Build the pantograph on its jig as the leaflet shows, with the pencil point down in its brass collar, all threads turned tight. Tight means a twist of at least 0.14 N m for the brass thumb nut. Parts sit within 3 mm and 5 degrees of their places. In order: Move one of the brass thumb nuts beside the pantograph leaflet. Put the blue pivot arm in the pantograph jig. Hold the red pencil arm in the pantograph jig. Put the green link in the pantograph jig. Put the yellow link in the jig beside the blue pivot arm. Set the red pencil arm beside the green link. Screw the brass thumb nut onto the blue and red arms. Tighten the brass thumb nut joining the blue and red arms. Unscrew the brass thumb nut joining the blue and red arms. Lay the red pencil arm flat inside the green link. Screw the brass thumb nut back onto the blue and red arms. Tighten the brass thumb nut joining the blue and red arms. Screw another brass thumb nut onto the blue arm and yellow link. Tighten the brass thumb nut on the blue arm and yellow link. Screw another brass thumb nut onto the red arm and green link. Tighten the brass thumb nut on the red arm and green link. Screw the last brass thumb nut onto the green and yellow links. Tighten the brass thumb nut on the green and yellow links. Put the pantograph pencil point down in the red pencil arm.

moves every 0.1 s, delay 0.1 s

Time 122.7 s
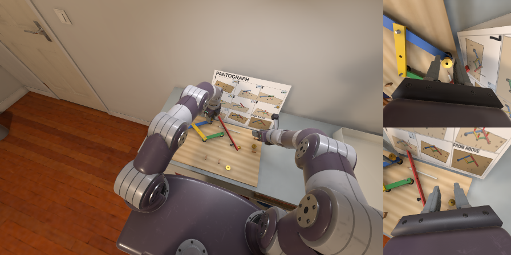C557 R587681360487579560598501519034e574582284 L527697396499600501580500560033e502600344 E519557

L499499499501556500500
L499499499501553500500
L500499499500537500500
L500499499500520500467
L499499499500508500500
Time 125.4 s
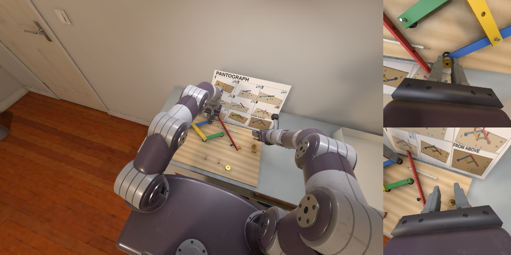C557 R587681360487579560598501519034e574582284 L527697395499600502402499522023e502600343 E519557

L500498499500444500500
L499499499500444499500
L499499499500444499500
L499499499500444500500
L499498499500444500500
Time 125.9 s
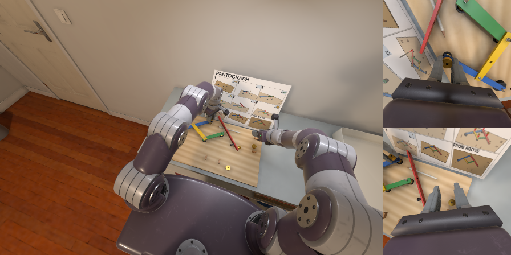C557 R587681360487579560598501519034e574582284 L527697395499600501430501429023e502600343 E519557

L500498499500444500500
L500499499500444500500
L499499499500444500500
L499499499500444500500
L499499499500447500500
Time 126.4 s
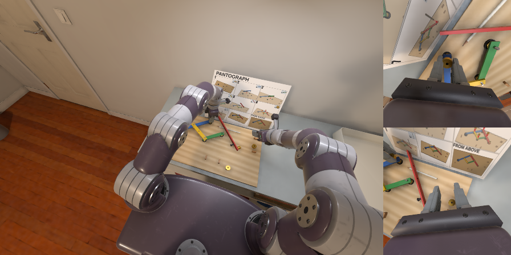C557 R587681360487579560598501519034e574582284 L527697395499600501523501403023e502600343 E519557

L499499499500462500500
L499499499500479500510
hold
L500499499501498500500
hold
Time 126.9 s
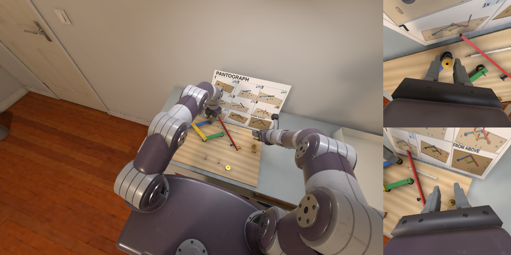C557 R587681360487579560598501519034e574582284 L527697395499600501573501431033e502600344 E519557

L499499499500504500500
L499499500500523500500
L499499500500543500500
L500499499500554500500
L499499499500556500500
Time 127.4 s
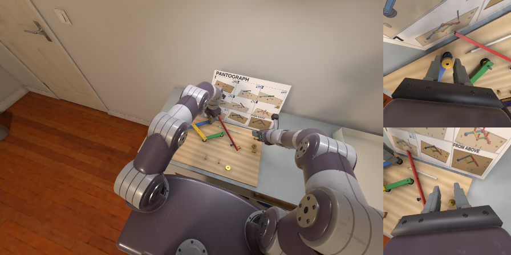C557 R587681360487579560598501519034e574582284 L527697396499600502548502412033e502600343 E519557

L499499499500556500500
L499499499500556500500
L500499499500556500500
L500499499500556500500
L499499499500556500500
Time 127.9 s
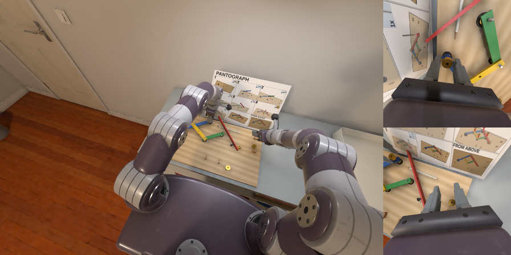C557 R587681360487579560598501519034e574582284 L527697395499600502451501413033e502600343 E519557

L499499499500556500500
L499499499500556500500
L499499499500556500500
L499499499500556500500
L499499499500556500500
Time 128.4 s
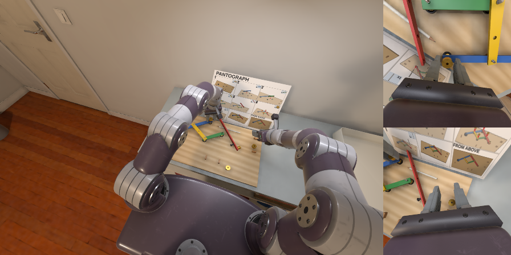C557 R587681360487579560598501519034e574582284 L527697395499600502400499495033e502600343 E519557

L499499499500556500500
L499499499500556500500
L500499499500556500500
L500499499500556500500
L499499499501556500500
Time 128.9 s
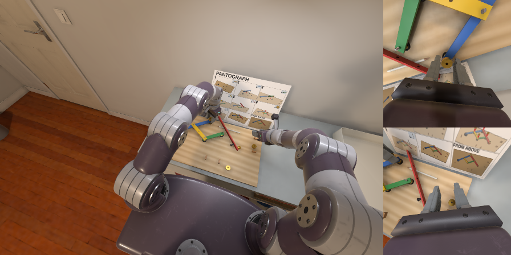C557 R587681360487579560598501519034e574582284 L527697395500600501443499582033e502600344 E519557

L499499499501556500500
L499499499500556500500
L500499499500556500500
L499499500500556500500
L499499500501556500500
